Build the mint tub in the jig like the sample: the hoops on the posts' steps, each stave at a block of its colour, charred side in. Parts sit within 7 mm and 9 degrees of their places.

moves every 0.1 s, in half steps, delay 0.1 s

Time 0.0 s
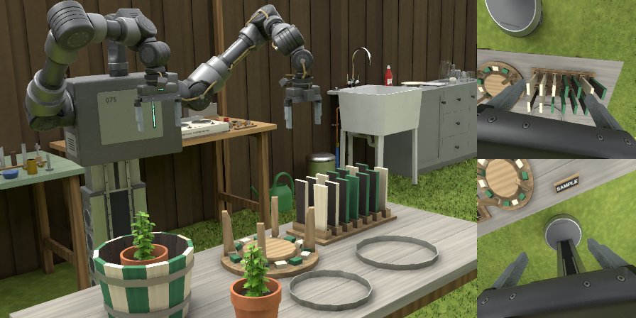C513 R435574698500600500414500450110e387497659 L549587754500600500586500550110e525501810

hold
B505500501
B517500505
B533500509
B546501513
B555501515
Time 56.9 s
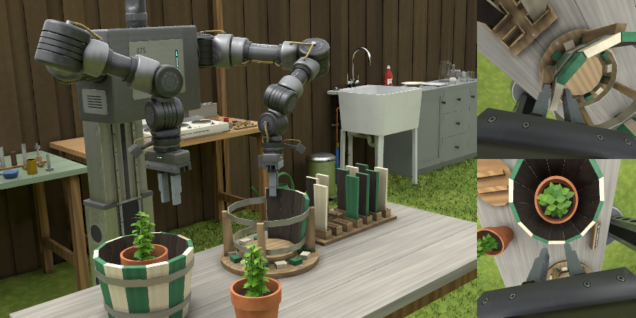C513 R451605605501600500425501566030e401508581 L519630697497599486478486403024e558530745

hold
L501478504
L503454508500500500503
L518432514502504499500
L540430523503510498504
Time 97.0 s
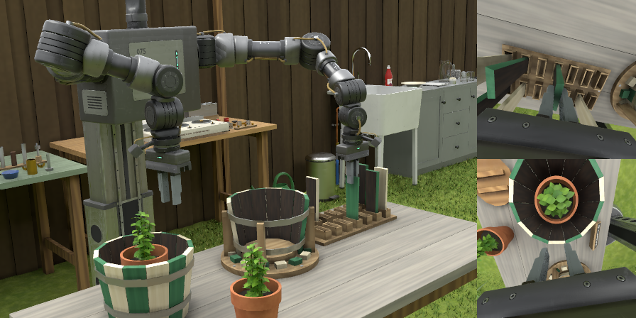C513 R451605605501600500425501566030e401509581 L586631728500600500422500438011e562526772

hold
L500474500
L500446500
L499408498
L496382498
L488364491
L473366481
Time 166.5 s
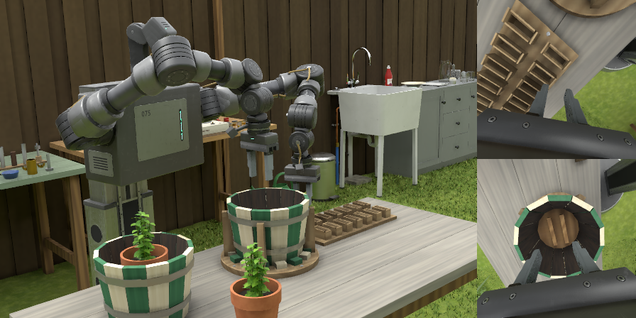C513 R508605666501600500437501577056e454520636 L546650735500600500410500543030e559553787

R466462383516492488500
R462484368516490485495e404502387
R463498365517490482500e402514391
R464498369515490483495
R463500372515490483500
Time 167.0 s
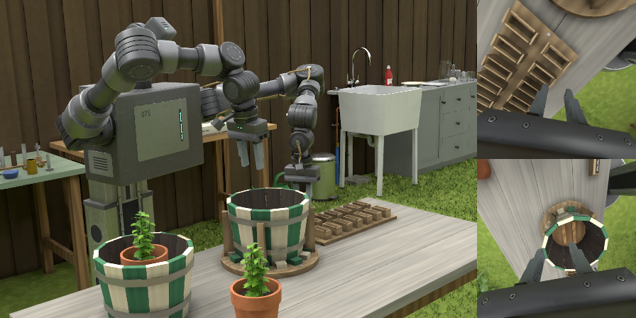C513 R502594640512599513431499573046e433516613 L545650734501600500410500543030e559553787

R464500369515490483495
R464500369517490482500
R464498369517490482495
R464498369514490482500
R464498369514490482495
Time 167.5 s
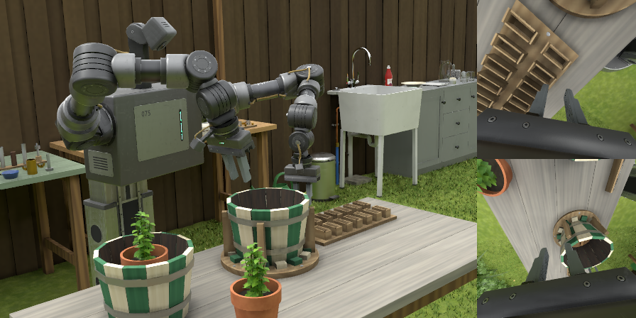C513 R493594609524593528425499566031e412523595 L545650735501600500410501543030e559553787

R464498369514490482500
R465498368513490480496
R465504371513492480500
R466516375511492482497
R471548396511494484500
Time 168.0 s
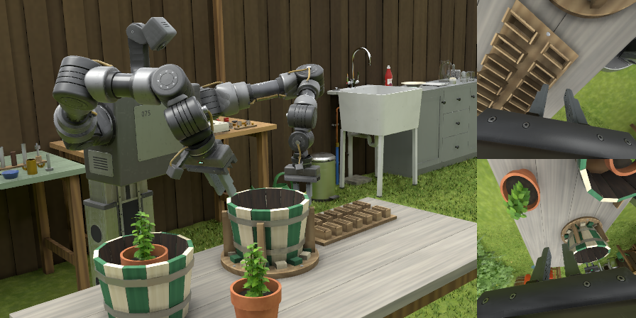C513 R485593576535584541420504560022e407530590 L545650735501600500410501543030e559553787

R479584423506494488500
R489618458504498495500
R495632484
R500630497
R501616502
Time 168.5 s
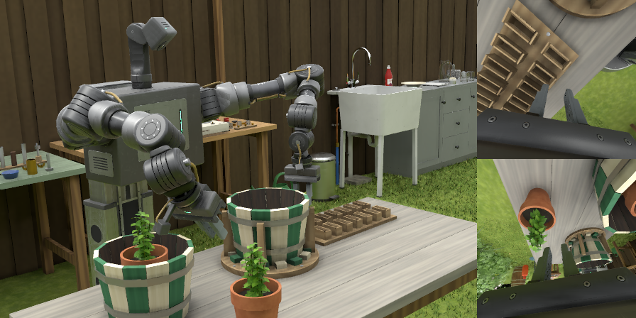C513 R481614560540578548418507557019e412547585 L546650735501600500410501543030e559553787

R508586511
R515556516
R514524515
R506510508
hold
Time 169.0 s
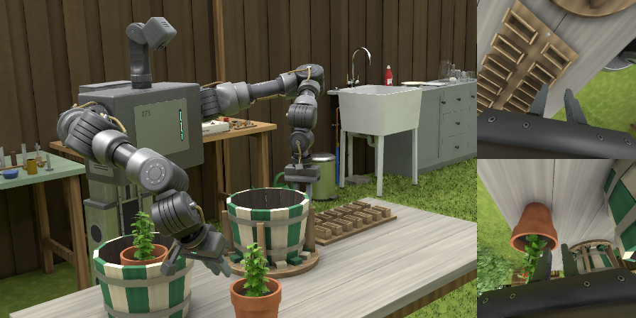C513 R483634562540579547419507558019e413559584 L546650735501600500410501543030e559553787

hold
hold
R506512508
R516524518
R522536526
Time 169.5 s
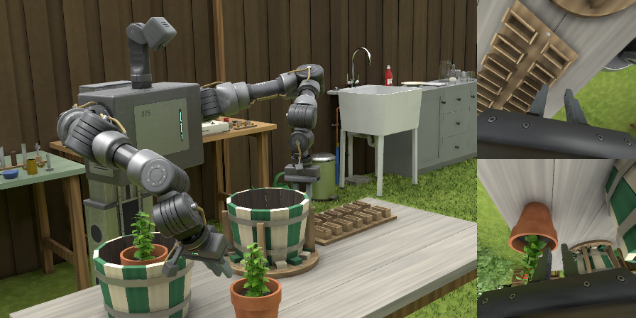C513 R483635563540579547419507558019e413559584 L545650735501600500410501543030e559553787

R525538526
R521538524
R519536521
R515532519
R512528516
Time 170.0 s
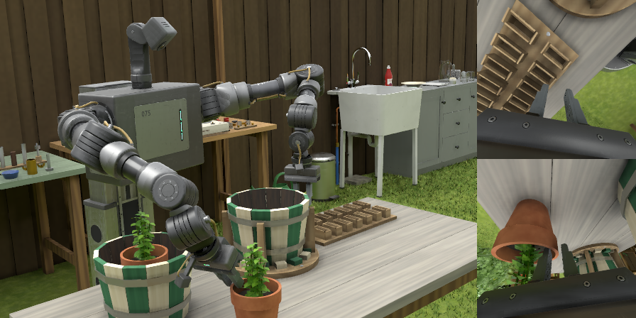C513 R489644569540579547419507558019e415565584 L545650735501600500410501543030e559553787

R510516510
hold
R502504503500498500481
R500504503
hold
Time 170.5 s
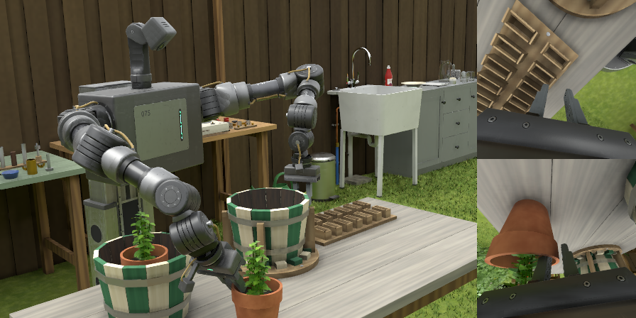C513 R490647570541578547419508558019e416567585 L545650735501600500410501543030e559553786

hold
hold
hold
hold
hold
R499482498
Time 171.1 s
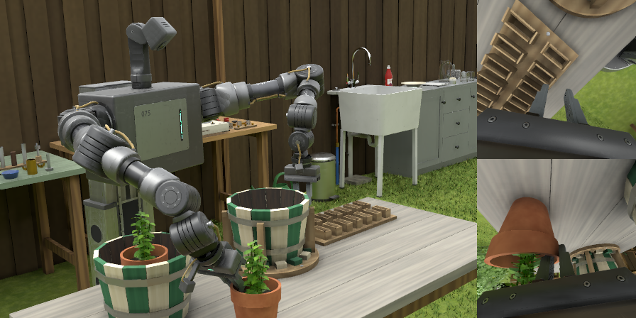C513 R490647571541577548418507557011e416567585 L545650735501600500410501543030e559553787

R499454498
R499416496
R504388502
R503376518498502497500
R506382541
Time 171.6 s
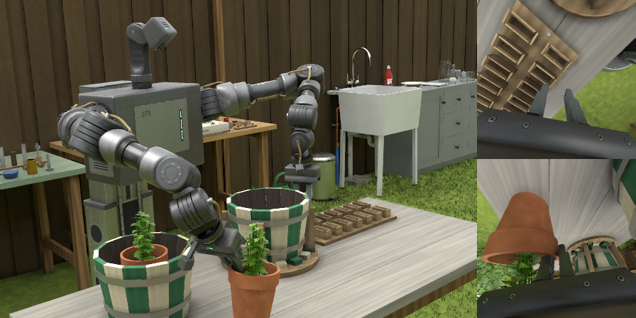C513 R490632571539579548418506558010e414558584 L546650734500600500410500543030e559553787

R510398566499504496500e448448494
R513414583499506496500e447466493
R514430595500506497500e452476494
R517436602499506498500e462478496
R518444607499506498500e472480499
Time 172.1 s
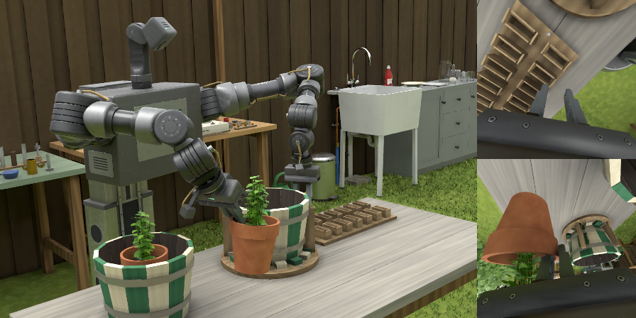C513 R492611589541579546421506561010e404546583 L546650734500600500410500543030e559553787

R518446609499508496500e480484500
R518452609500508497500e488486501
R516456611500508497500e504486505
R518458609499506498500e514480509
R518458612498506497500e521478511
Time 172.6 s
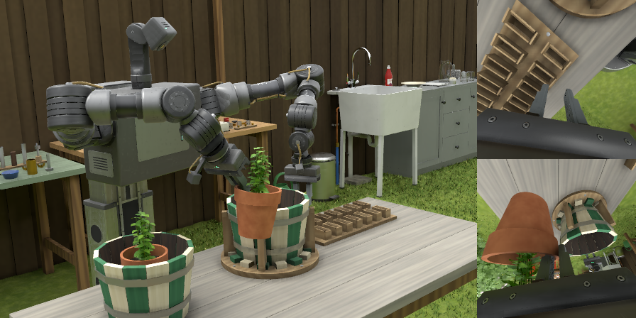C513 R497601615544579543426505567010e401542584 L546650734501600500410500543030e559553787

R519460614498506497500e531480514
R517462615500508497500e536476518
R518466612500508497500e543470523
R518466612500508497500e550466530
R518470612498508497500e559466535
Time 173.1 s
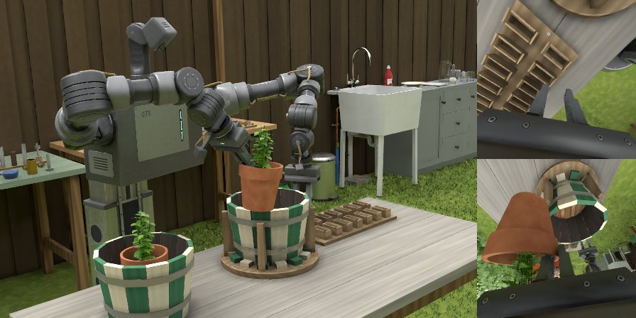C513 R501592643547579540430506572010e410536588 L546650735501600500410500543030e559553787

R517472615498508497500e565464543
R517480615498508497500e570464550
R517488615500506497500e574468557
R515504609500506497500e575476559
R514520595499506498500e574488557
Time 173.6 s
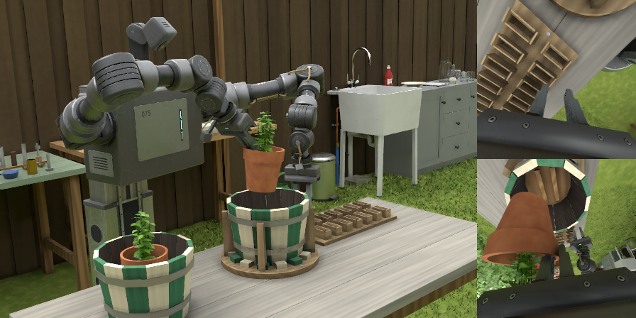C513 R505589671550579536435506576010e426528599 L546650735501600500410500543030e559553786

R508534564e557504539
R503540533499502498500e536516521
R499528508
hold
hold
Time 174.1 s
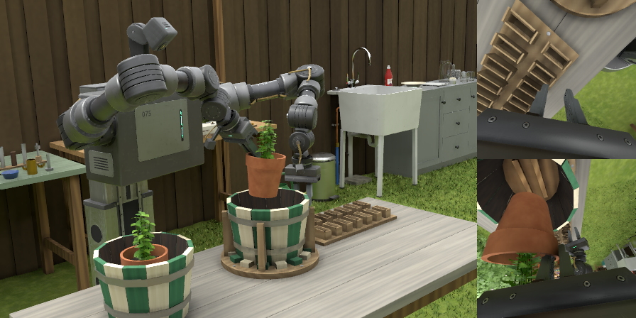C513 R507597683551578536437505578010e438530607 L546650735500600500410500543030e559553787

hold
hold
R499496498498500497500
R499498498496500495500
R500510497499500486500
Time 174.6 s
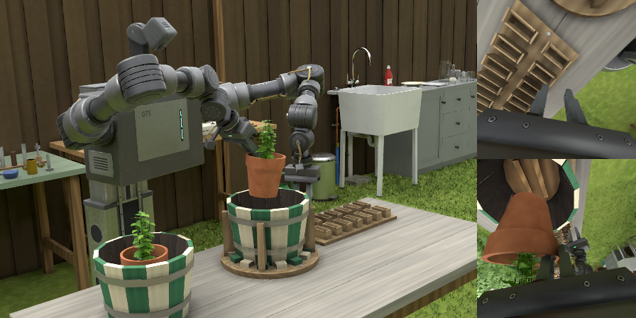C513 R507596683551578535437506578010e438530607 L546650735500600500410500543030e559553787

R502526499503500478500
R502552499503500480500
R500570497502500489500
R499582498
R497586500e517572492
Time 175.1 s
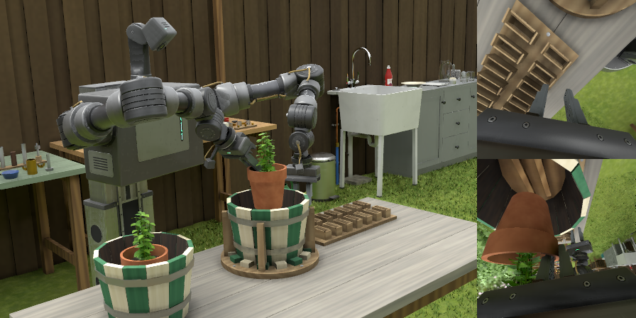C513 R507608682560571537438511578010e439542603 L546650734501600500410500543030e559553787

R498582501e514566495
R497576500
R497558500
R497540500
R497528500
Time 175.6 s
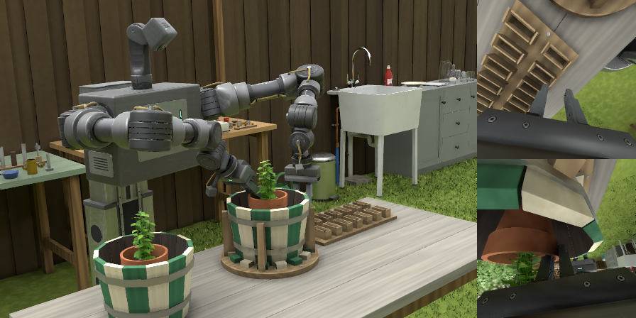C513 R507627682560571537438511578010e442559601 L546650735500600500410500543030e559553787

R497526500
R497514500
R497504500
hold
hold
R497496500
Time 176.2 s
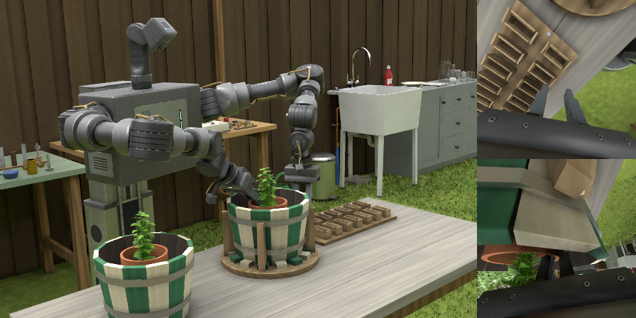C513 R507631683560571537438512578010e442565600 L546650735501600500410501543030e559553787

hold
hold
R500496500
R497496500
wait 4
R500500500500500500510
R500500500500500500507
hold
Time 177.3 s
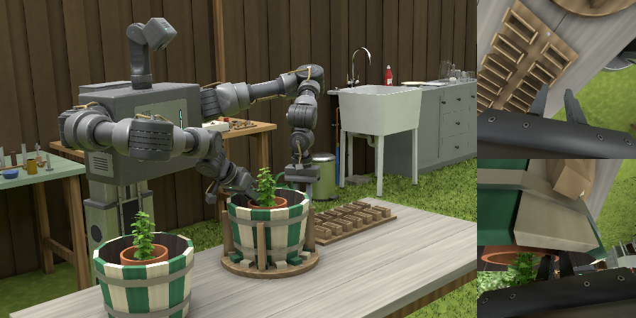C513 R507631682560571537438511578010e442565600 L546650735501600500410500543030e559553787

hold
hold
hold
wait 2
R486482491
R470464480
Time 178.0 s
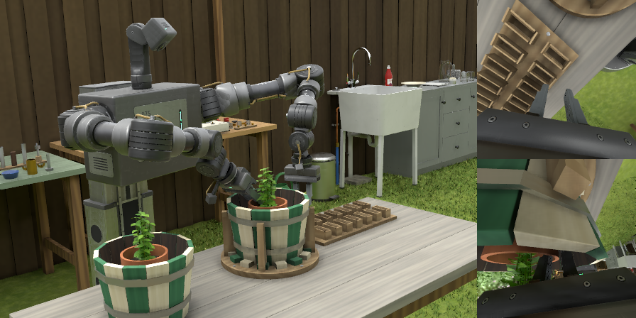C513 R507631682560571537438511578017e442565600 L545650735501600500410501543030e559553787

R451442469
R441428465500500500512
R439414466
R444406470500500500533e431402482
R453398475e430398490
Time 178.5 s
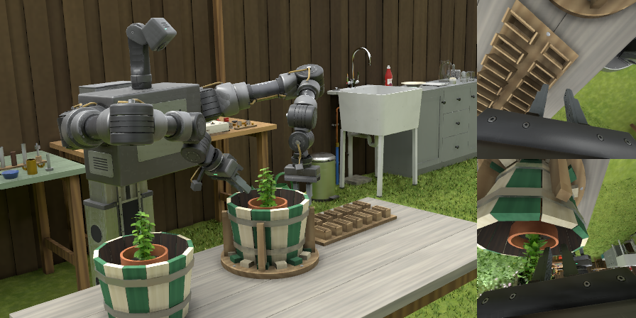C513 R496617675560571537438511578025e431552594 L545650735501600500410500543030e559553787

R463396478500500503521
R472412483
R480436487
R490464493500500500500
hold
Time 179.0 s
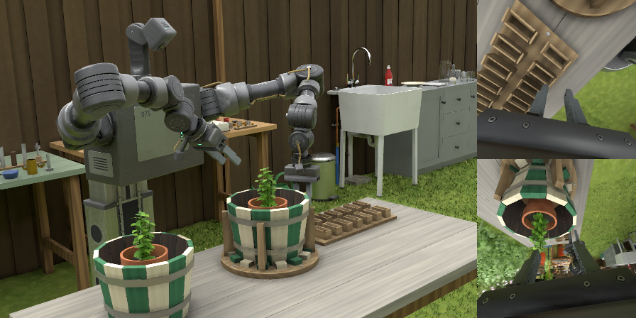C513 R487595670560571537438511578060e416532592 L545650735501600500410501543030e559553787

hold
hold
hold
hold
hold
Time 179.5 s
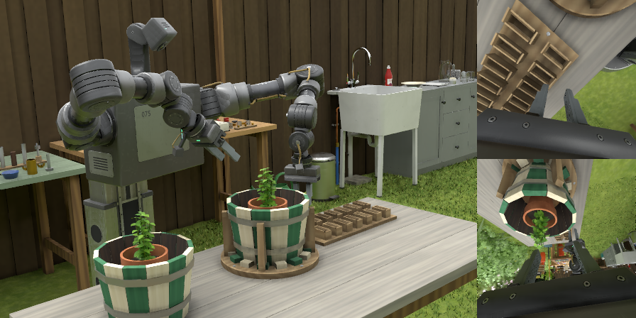C513 R487594670560571537439511578060e415531592 L546650735501600500410501543030e559553787

hold
hold
hold
hold
hold
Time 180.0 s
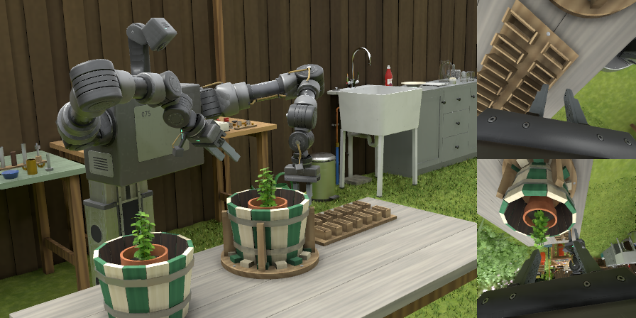C513 R487594670560571537439511578060e415531592 L546650735501600500410501543030e559553787

done
